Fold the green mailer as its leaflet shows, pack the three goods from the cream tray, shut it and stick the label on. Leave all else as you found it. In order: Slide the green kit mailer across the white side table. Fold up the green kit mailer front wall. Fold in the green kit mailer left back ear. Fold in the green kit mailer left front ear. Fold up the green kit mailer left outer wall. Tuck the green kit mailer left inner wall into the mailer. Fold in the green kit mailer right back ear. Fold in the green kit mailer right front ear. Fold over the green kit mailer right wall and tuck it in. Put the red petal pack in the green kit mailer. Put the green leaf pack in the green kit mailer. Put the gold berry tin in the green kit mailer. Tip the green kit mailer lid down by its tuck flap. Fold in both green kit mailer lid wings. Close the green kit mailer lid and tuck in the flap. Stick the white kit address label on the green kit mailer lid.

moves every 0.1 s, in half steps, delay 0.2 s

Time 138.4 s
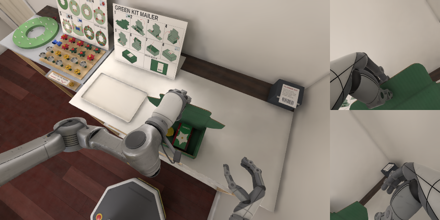C565 R553635261475528593596499527050t513518634i525584635m507584635r488584631e514649128 L509616310533579551464561429000t517459634i526443635m506444635r489445632e407629286

L488520483531500485500t501474488
L493522489527500487500t501474489
L496524496523500490500t501475489i496514494r500506497
L498526500521500490500t501476490i496515494
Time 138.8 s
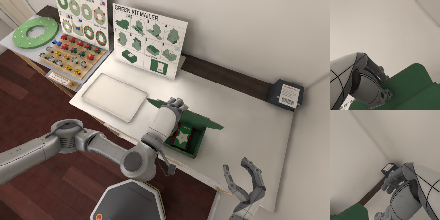C565 R552635261475528593596499527050t513518634i525584635m507584635r488584631e514649128 L507618305541562566472578444000t517458633i526442635m506444635r489444632e401633286

L498528502519500490500t501477490
L498528504519500490500t500478490i496516493m500509496
L498528504521500490500t500479491r500508496e492500505
L498526502521500490500t500479491e496498504
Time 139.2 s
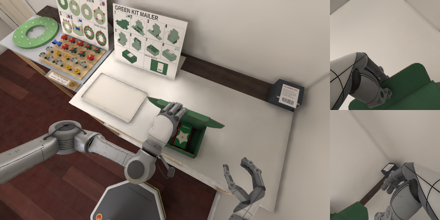C565 R552635261475528593596499527050t513518634i525584635m507584635r488584631e514649128 L507621305546545576480589459000t518456633i525442635m506443636r489443632e397635285

L498524502519500490500t500479490e498500500
L496522502517500490500t500478490r501507497e502500498
L496520502517498490500t499478491
L498522502517498490500t499478490
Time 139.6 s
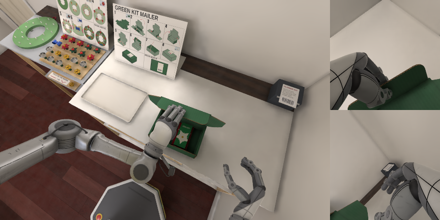C565 R552635261475528593596499527050t513518634i525584635m507584635r488584631e514649128 L507624305549531581485595472000t517456633i522443635m507443635r488444631e396635286

L498522502519500490500t499478490i500514494r500506497
L496524502521500488500t499477490
L498520502517500490500t499477490
L498512502t499477490i497512495
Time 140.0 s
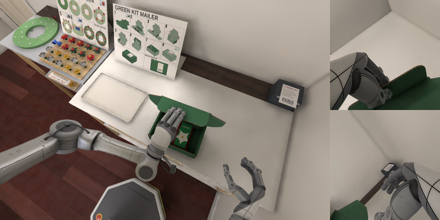C565 R552635261475528593596499527050t513518634i525584635m507584635r488584631e514649128 L507627305550515585493599487000t517457633i525443635m507443635r489444631e397635285

L498502502496500500500t499477490
L496492500486500505500t499477490
L496486498481500508500t499477490
L496486496479500508500t499477490
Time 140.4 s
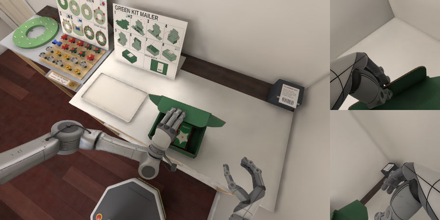C565 R552635261475528593596499527050t513518634i525584635m507584635r488584631e514649128 L507628305551510586495599491000t517457633i526444635m507443635r489444631e398635285

L496484498479500510500t499477490
L496484498477500512500t499477490e496498502
L496482498477500510500t499477490e500498502
L496482498477500510500t499477490e502502498
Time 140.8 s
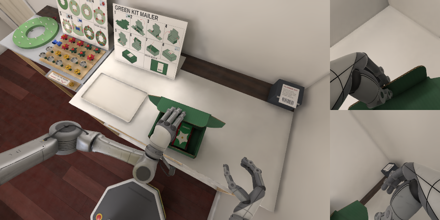C565 R552635261475528593596499527050t513518634i525584635m507584635r488584631e514649128 L507625304549527583488596476000t517457633i526444635m507444635r489444631e396636285

L496482498477500510500t499477490e506502497
L496482500479500510500t499477490
L498482500481500508500t499477490
L498480500483498508500t499477490
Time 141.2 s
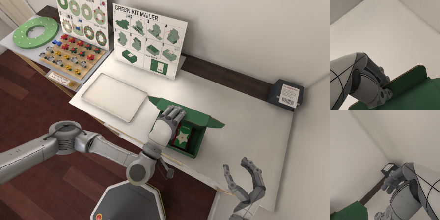C565 R553635261475528593596499527050t513518634i525584635m507584635r488584631e514649128 L506623304547545576480589460000t517457633i526444635m507444635r489444631e396636285

L498484500487498507500t498477490
Lt498477490
Lt498477490
Lt498477490
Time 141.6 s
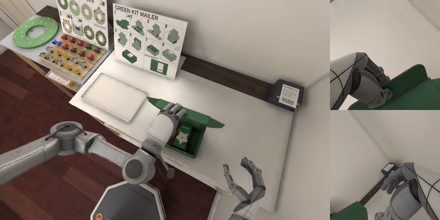C565 R553635261475528593596499527050t513518634i525584635m507584635r488584631e514649128 L506620304543556571475583450000t517457633i526444635m507444635r489445631e398636284

Lt498477490r500504498
Lt499488495i498506497m499504498r500502499
Lt500501500i500501500m500501500r500501500
Li500499500m500499500r500499500
hold
Lt500499500i500499500m500499500r500498500
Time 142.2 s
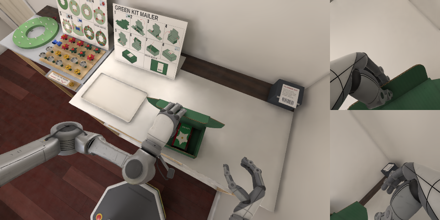C565 R553635261475528593596499527050t513518634i525584635m507584635r488584631e514649128 L506620304543556571475583450000t517459634i526443635m507444636r489444631e398636284

Lt500500499i500499500m500499500
Lt499504500i500495500m500495500r500495500
Lt498510500i500490500m500489500r500491500
Lt498512501i500488500m500487500r500491500
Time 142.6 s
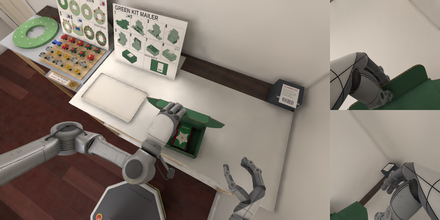C565 R553635261475528593596499527050t513518634i525584635m507584635r488584631e514649128 L506620304543556571475583450002t517460633i526441635m507442636r489442631e398636284

Lt498510500i500490500m500489500r500490500
Lt499504500i499494500r500491500
hold
hold
